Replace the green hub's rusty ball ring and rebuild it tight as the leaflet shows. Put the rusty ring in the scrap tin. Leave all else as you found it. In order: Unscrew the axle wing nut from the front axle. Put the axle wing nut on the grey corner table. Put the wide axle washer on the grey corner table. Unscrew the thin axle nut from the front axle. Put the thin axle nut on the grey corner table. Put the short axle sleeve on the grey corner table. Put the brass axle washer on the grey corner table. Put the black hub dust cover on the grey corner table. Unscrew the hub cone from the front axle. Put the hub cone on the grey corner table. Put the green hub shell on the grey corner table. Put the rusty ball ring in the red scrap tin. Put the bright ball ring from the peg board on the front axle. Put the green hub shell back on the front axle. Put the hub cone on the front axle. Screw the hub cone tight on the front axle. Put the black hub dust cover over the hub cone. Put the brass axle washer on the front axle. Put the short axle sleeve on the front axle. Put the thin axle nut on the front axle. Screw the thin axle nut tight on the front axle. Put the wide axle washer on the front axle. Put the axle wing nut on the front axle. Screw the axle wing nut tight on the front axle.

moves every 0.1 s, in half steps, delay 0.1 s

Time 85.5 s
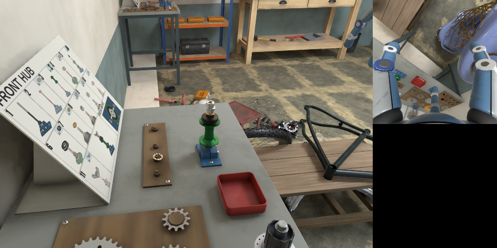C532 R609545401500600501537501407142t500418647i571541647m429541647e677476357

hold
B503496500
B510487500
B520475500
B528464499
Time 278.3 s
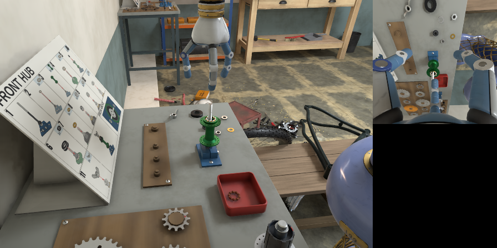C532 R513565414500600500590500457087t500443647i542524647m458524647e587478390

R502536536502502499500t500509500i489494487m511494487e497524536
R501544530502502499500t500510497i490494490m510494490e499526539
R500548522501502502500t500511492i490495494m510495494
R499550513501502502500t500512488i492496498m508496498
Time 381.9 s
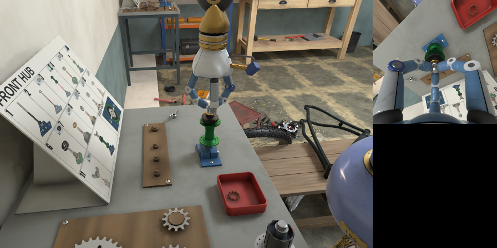C532 R513576391500600500410500456014t500485632i513507632m487508632e583474378

R502498504500626500500
R502498504500624500500e496496484
R502498504500624500500i490496493
R502498504500626500500
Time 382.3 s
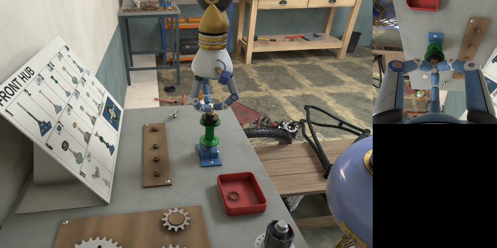C532 R513576391500600500410500543014t500485632i513507633m488508632e582473374

R502498504502626499500
R502498504503626501500
R501498502501622502500e499498487
R503498501501624502500
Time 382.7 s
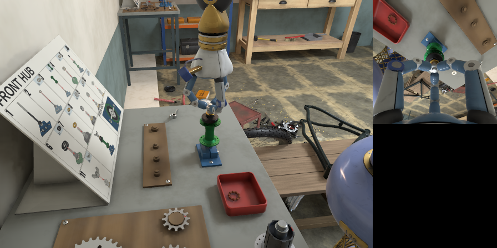C532 R513576392500600500478500598014t500484632i513506632m487507632e580473370

R501498502500624500500
R503498501500624500500
R501500502500618500500t500505497i493498496m506497496
R500500500500572500500t500502499i498499499m502499499
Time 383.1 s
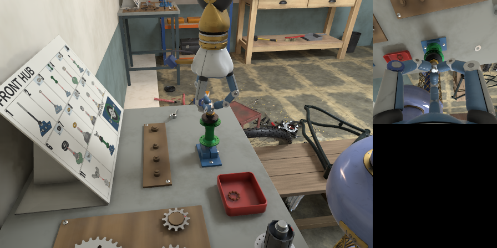C532 R513576392500600500562500578013t500483632i512507631m487506632e579472367

R500500500500516500500t500499500i501500500m500501500
R500500500500450500500t500498500i502500500m499501500
R500500500500402500500t500498500i503501500m499501500e507500517
R500502500500380500500t500497500i503502501m498501500
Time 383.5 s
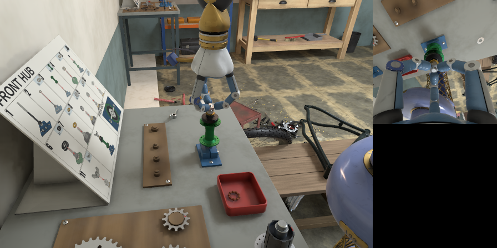C532 R513576392500600500559500580016t500482632i513507632m485507633e579472366

R501502502500378500500t500495500i506503501m495503500
R500500500500374500500t500495500i506503501m495504500
R500500500500374500500t500498500m497503500
R500500500500376500500i502501500
